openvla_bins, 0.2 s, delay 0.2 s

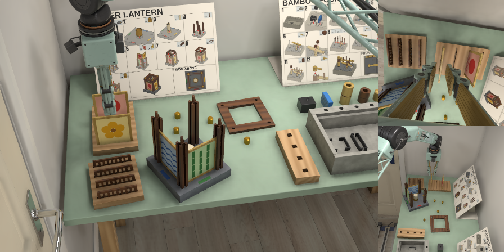R -225 -63 1357, 2 76 66, -17 -64 75, 26. Base. Camera 1019, -1 -75 -66

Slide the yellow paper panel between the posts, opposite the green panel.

128 130 130 128 128 128 38 128 128 128
